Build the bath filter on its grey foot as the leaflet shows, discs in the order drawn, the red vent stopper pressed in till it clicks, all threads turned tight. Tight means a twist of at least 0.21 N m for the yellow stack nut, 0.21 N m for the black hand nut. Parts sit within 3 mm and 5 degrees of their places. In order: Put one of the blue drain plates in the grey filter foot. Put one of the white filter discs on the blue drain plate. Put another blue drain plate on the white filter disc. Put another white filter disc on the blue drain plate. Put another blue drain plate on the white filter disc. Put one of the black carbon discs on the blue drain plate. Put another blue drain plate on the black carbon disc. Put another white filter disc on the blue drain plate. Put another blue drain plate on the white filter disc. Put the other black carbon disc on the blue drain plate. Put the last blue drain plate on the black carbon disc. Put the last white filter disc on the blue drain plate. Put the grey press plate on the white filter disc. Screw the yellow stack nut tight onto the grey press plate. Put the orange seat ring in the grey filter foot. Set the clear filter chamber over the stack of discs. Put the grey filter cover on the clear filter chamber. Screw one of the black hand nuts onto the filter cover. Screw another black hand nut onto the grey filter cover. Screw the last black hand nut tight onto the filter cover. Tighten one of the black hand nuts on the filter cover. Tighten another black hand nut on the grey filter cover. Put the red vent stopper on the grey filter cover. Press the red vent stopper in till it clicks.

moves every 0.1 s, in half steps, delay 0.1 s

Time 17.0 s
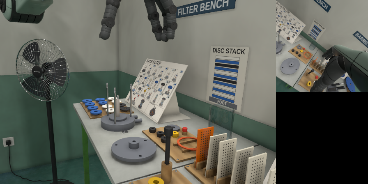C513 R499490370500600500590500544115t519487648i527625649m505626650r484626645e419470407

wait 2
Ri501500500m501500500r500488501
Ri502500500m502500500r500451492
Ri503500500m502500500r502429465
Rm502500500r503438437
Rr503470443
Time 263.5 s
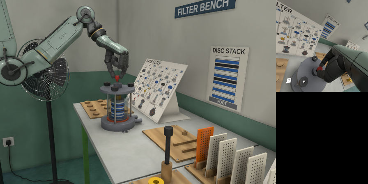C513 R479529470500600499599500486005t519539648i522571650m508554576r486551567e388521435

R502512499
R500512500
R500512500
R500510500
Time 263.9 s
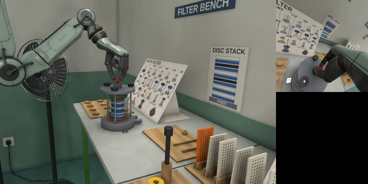C513 R479532470500600499599500486005t519539648i522571650m508554576r486551567e386522435

R500506500
hold
hold
R500502500t504515496i502486495
Rt502506498i501494498
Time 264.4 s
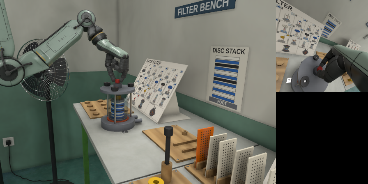C513 R479533470500600499599500486005t519539648i522571650m508554576r486551567e386522434

R500502500t500499500i500501500
hold
hold
Rt500499500i500501500
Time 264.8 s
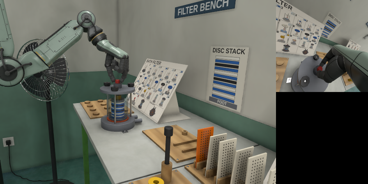C513 R479533470500600499599500486007t520537648i522573650m508554576r486551567e386522434

R500498500t500498500i500502500
R500494500t500496500i500503500
R506482500t500497500
R514474498i499504500m500498504r500498505
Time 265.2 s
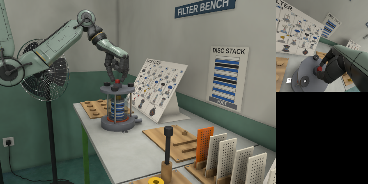C513 R480531470500600500599500486012t519534648i522576650m508554576r486551567e387521435

R527482497m500500507r500497508
R533494495t500500501m500500507r500498509
R522498495i499501500m500500504r500499507
R508498499m500500503
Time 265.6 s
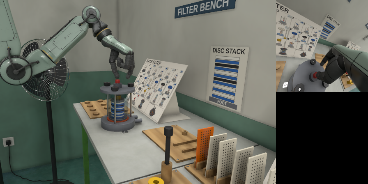C513 R485529470500600500599500486014t519533649i521579650m508553583r486549577e392521437

Rm500500503r500500503
hold
Rm500500503
hold
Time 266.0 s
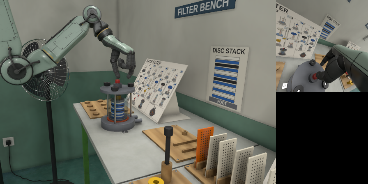C513 R486529470500600499599500486014t519533649i520579650m508553586r486548580e393521437

R500504500m499500502
R500510500m499500502
R500516500
R500522500m500499502
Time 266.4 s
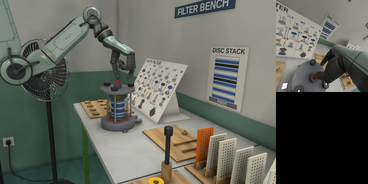C513 R486530470500600500599500486013t519533649i520579650m508553589r486549580e392521437

R500532500
R501540497t500499500
R501542497
R502542499t501498501
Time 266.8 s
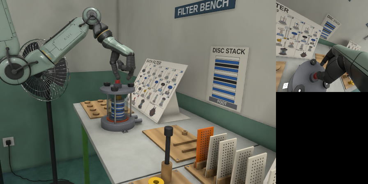C513 R485530470500600501599500486011t519535647i520579650m508552590r486549580e392521437

hold
Rt501496502
hold
R502526499t501490503i499505500
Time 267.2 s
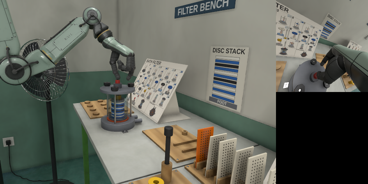C513 R485530470499600501599501486011t519535647i520579650m508552590r486549580e392521437

R502500499t501485503i499508500
R496468500t501479502i499511500
R478434500t501477500i500512500
R454424498t500491499i500509500
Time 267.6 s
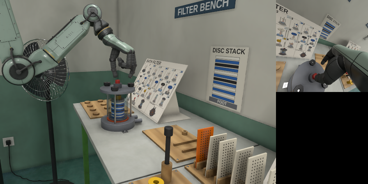C513 R484523470500600500599500486036t520516650i520590650m508552590r486549580e395521438

R429440497t499500499
R425460497
R436474499500498500500
R458486498500498500500t500502500
